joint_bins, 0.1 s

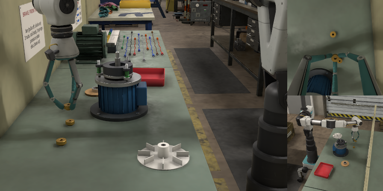R joints 100 13 -111 62 -75 77 -91, 639 6 89, -1 -1 -100, 72 -70 0, 22, tips 0 -16 199, 15 9 199, -16 9 200. Torso joints 329. Base. Camera 428 1027 466, -1 -95 -32, -100 1 -1

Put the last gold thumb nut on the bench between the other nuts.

124 126 127 123 127 125 133 11 128 128 128 128 128 128 128 128 128 128 128 128 128
